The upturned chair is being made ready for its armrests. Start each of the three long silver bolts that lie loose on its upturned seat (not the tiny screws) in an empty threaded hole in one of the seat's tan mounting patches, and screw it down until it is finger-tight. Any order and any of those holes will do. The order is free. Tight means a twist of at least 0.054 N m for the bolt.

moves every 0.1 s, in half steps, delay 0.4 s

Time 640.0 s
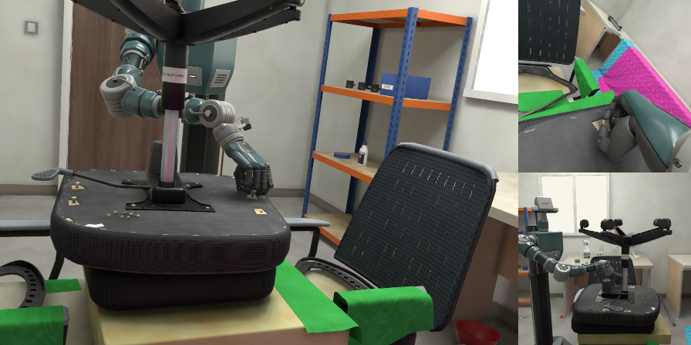C512 R505583564507600495583491445005t516532606i521559608m506545576r490541568l479540561e409536620

Rt504506499i496494498
Rt504503500
hold
Rt504502499i498497498
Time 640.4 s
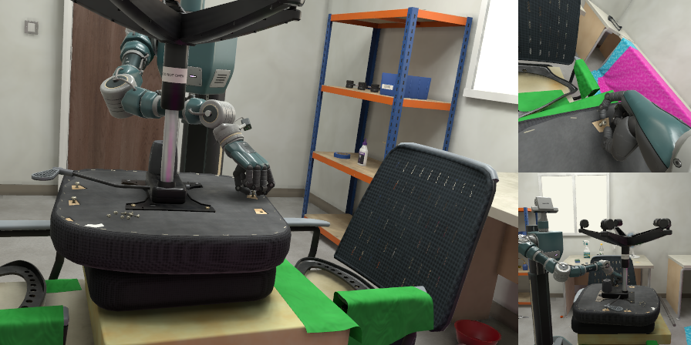C512 R505583564507600495583491445000t509536606i527554608m506545576r490541568l479540561e409536620

Rt504502498i497498498
Rt505501498i496498498
Rt506502498
Ri497497498
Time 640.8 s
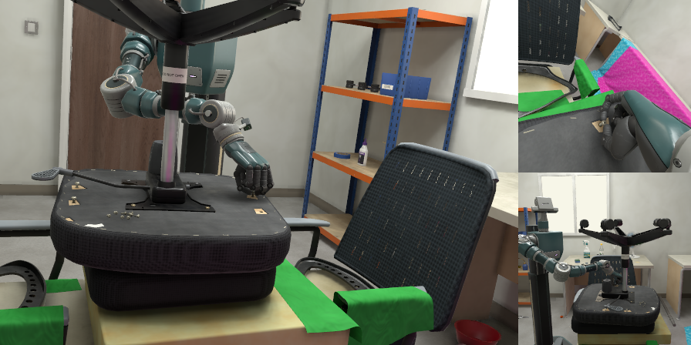C512 R505582564507600495583491445000t511537606i525552608m506545576r490541568l479540561e409536620

Rt505503499
hold
Rt503498500i500502500
Rt502497500i499505500
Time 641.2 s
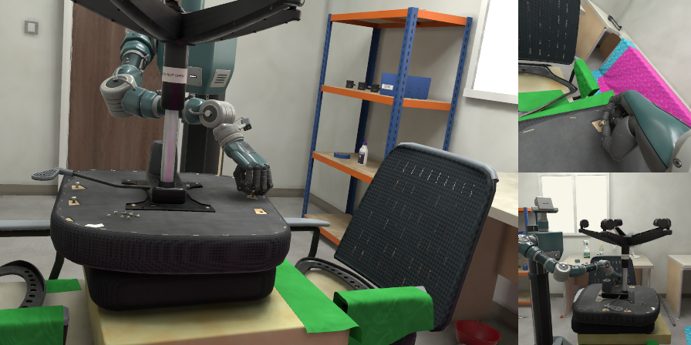C512 R505583564507600495583492445000t515536605i520554608m506545576r490541568l479540561e409536620

Ri499505500
R501500503t498498500i502503500
Rt494500500i506500500
Rt491501500i509498500
